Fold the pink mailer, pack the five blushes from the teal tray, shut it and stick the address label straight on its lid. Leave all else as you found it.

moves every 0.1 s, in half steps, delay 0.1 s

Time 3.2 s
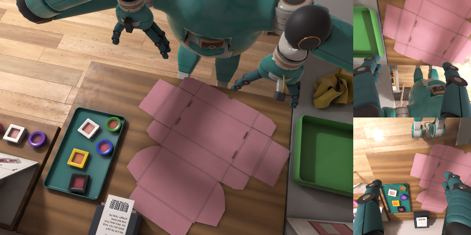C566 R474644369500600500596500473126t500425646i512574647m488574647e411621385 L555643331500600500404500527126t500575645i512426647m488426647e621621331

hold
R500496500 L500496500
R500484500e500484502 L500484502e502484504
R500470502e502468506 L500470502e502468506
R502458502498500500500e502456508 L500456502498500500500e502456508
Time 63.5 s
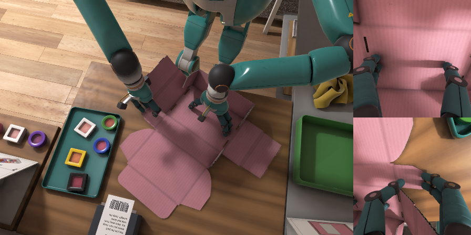C566 R475698345517597486424522561034t500476645i512527648m488527648e436604411 L525698337496600494421500562126t500575645i512426646m488426647e600620343

R514494490m500485496
R514494490i500486496m500484496
Ri500485496
Ri500485495m500483495
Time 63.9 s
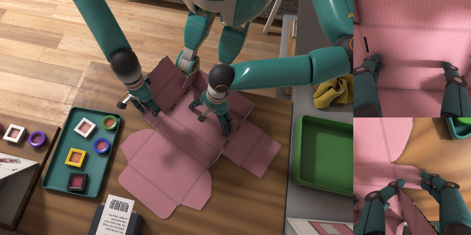C566 R474698345517597485424523561033t500476645i512526648m488526648e436604411 L525698337496600494421500561126t500575645i512426646m488426647e600620343

R515498492i500484495
R515496492m500483494
R518488489m500483494 Lm500530508
R520478489i500485495
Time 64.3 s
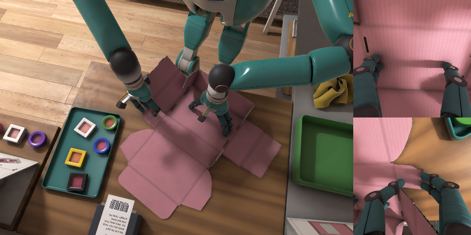C566 R474697345517597485424523561032t500476645i512524647m488525647e436604412 L525698337496600494421500561126t500575646i512426646m488426647e600620343

R523472486i500485495m500483495 Lt500490504
R523472486 Lm500530507
R525476485
R527478485 Lt500491503m500529506
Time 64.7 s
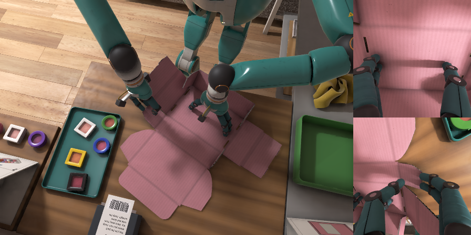C566 R475692344517597485424523561030t500476645i512523646m488523646e436601412 L525698337496600494421500561126t500574646i512426646m488426647e600620343

R531482482499500496500
R531486482 Lt500492503
R531490482i500493498m500491498 Lm500529506
R527494485i500498500m500496500e516494490 Lt500492503
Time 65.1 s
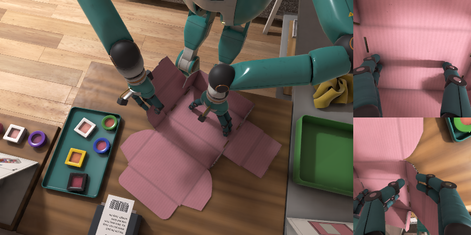C566 R478686342518597485424523561021t500476645i512513643m488514643e438598411 L526698337496600494421501561126t500575646i512426646m488426647e600620343

R518500491i500504503m500502503
Ri500507504m500506504 Lm500528505
Ri500510504m500508504 Lm500527505
Ri500511504m500510504
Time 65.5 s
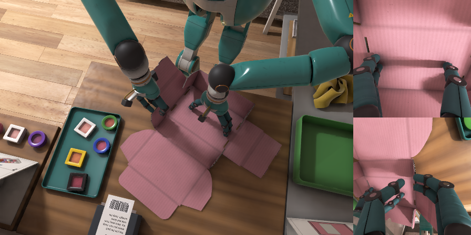C566 R481684340518597485424524561018t500476645i512511643m488510643e440597410 L526698337496600494421501561126t500576646i512426646m488427647e600620342

Ri500511504m500511504 Lt500492503
R491514506i500510503m500510503 Lm500527506
R471518524i500508503m500508503
R460536531i500505501
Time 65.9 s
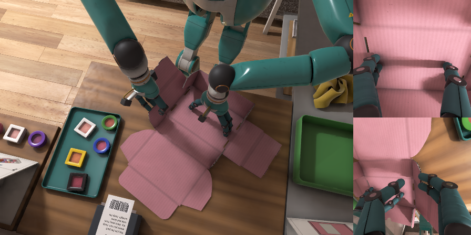C566 R480684341518597485424524561029t500476645i512523647m488522647e439597410 L526698337496600494421501561126t500575646i512426646m488427647e600620343

R460556529i500500499m500501500 Lm500526506
R479566514i500497499m500498499
R504556493i500497499
R529528474m500498499
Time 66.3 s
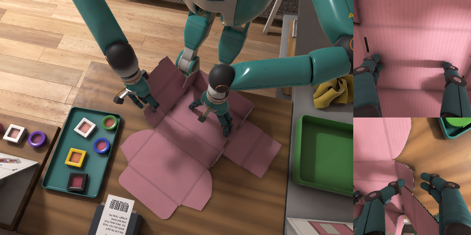C566 R473694346519597485424524561032t500476645i512525647m488525648e434601414 L526698337496600494421501561126t500576646i512426646m488427647e600620342

R543496464 Lt500493502
R548470461
R550458461 Lm500525507
R551468458
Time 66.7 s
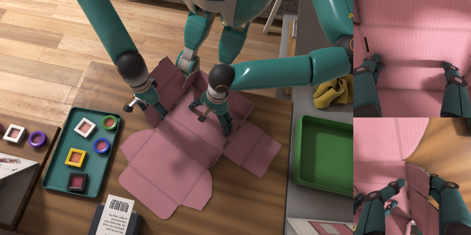C566 R481694340519597485424524561031t500476645i512524647m488523647e441604408 L526698337496600494421501561126t500576645i512426646m488427647e600620342

R558488452
R558516452
R551542458 Lm500525506
R534544471i500499499m500498499 Lt500492503
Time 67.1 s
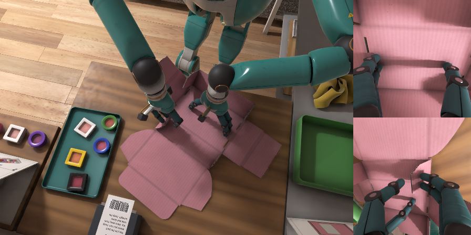C566 R493691331519597485424524561031t500476645i512524647m488524647e453607402 L526698337496600494421501561126t500575645i512426646m488427647e600620342

R515526486i500498499 Lm500524506
hold
Ri500499500
Rm500501500
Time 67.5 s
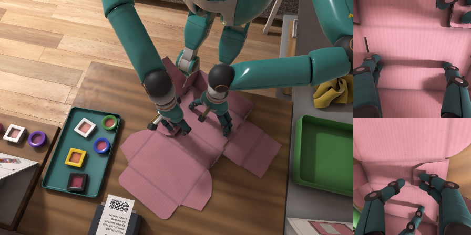C566 R498696327519597485424524561030t500476645i512523646m488522646e459612400 L526698337496600494421501561126t500575645i512426646m488427647e600620342

Ri500500501m500501501
Lm500523506
R497504497
Ri500501500 Lt500492504
hold
Lm500523505
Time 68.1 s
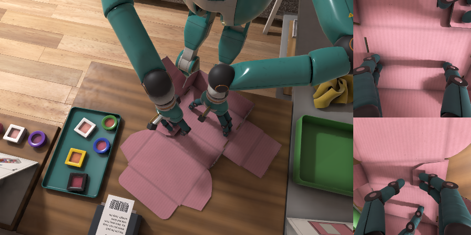C566 R498696327519597485424524561029t500476645i512522647m488522647e459612400 L526698337496600494421501561126t500575646i512426646m488427647e600620342

Lt500492503m500522505
R496500499
R479476514e471466509 L501528504499502502500
R458456529500500502500 L501528504497502505500t500493502
R449468534502500518500 L501528504495502505500
